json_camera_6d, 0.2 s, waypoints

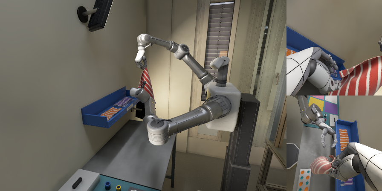R 15 -230 1341, 41 73 54, -67 65 -37, 0, tips 17 44 135, 24 55 136, 7 52 136, -11 52 132. L -35 -42 1288, 35 -8 93, 94 9 -34, 30, tips 15 -28 134, 25 -74 135, 7 -74 135, -11 -74 132. Base. Camera 831, -1 -96 -28
{"right": {"position": [0.015, -0.230, 1.341], "rotation": [0.624, 0.207, -0.753, -0.665, 0.646, -0.373], "gripper": 0.000, "thumb": [0.017, 0.044, 0.135], "index": [0.024, 0.055, 0.136], "middle": [0.007, 0.052, 0.136], "ring": [-0.011, 0.052, 0.132]}, "left": {"position": [-0.035, -0.042, 1.288], "rotation": [0.059, -0.993, -0.103, 0.935, 0.092, -0.342], "gripper": 0.030, "thumb": [0.015, -0.028, 0.134], "index": [0.025, -0.074, 0.135], "middle": [0.007, -0.074, 0.135], "ring": [-0.011, -0.074, 0.132]}, "base": [0.000, 0.000, 0.000]}

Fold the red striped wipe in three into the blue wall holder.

{"right": {"position": [0.017, -0.230, 1.342], "rotation": [0.502, 0.238, -0.832, -0.741, 0.614, -0.271], "gripper": 0.000, "thumb": [0.020, 0.068, 0.125], "index": [0.021, 0.039, 0.129], "middle": [0.006, 0.044, 0.132], "ring": [-0.011, 0.052, 0.132]}, "left": {"position": [-0.037, -0.043, 1.290], "rotation": [0.052, -0.992, -0.111, 0.941, 0.086, -0.327], "gripper": 0.031, "thumb": [0.015, -0.028, 0.134], "index": [0.025, -0.074, 0.135], "middle": [0.007, -0.074, 0.135], "ring": [-0.011, -0.074, 0.131]}, "base": [0.000, 0.000, 0.000]}
